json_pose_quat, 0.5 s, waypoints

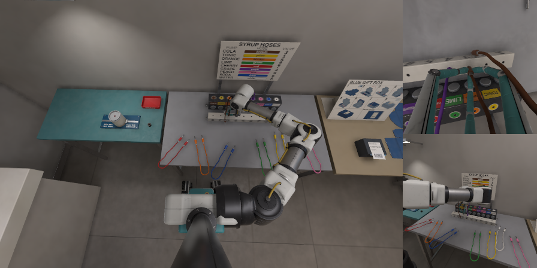R 618 -202 80, 10 14 -98, 59 79 17, 8, tips 0 -10 198, 9 7 199, -8 6 199. Base. Head 0 68. Camera 35 -9 1145, 37 0 -93, 0 -100 0
{"arm": {"position": [0.618, -0.202, 0.080], "rotation": [0.028, 0.314, 0.945, 0.083], "gripper": 0.008, "thumb": [0.000, -0.010, 0.198], "index": [0.009, 0.007, 0.199], "middle": [-0.008, 0.006, 0.199]}, "base": [0.000, 0.000, 0.000], "head": [0.001, 1.186]}

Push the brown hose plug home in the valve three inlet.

{"arm": {"position": [0.616, -0.202, 0.058], "gripper": 0.048, "thumb": [0.000, 0.021, 0.184], "index": [-0.028, -0.016, 0.177], "middle": [0.031, -0.018, 0.176]}}
